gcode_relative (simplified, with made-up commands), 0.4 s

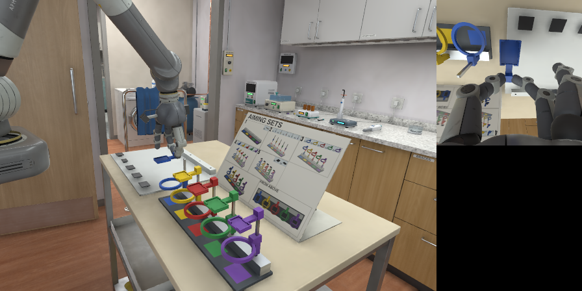R 518 -155 143, 14 1 -99, 26 97 5, 9, tips 0 -19 175, 30 95 176, 0 14 176, -30 108 170. Base. Camera -36 -833 431, 72 63 -29, 67 -74 5

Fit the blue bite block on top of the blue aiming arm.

G91 G1 X-24.6 Y-54.3 Z33.8 A0.1 B-0.4 C0.2 S0.0
